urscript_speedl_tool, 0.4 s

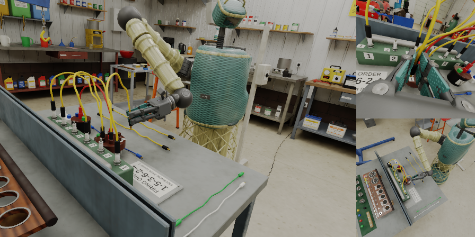R -139 302 806, -80 25 -55, -56 0 83, 12. Base. Camera 467, 4 34 94, 99 -11 0

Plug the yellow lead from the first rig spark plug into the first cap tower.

speedl(in_tool([0.008, 0.003, 0.093, -0.08, 0.09, 0.02]), a=5)
rq_move(255)
set_base([0.000, 0.000, 0.000])
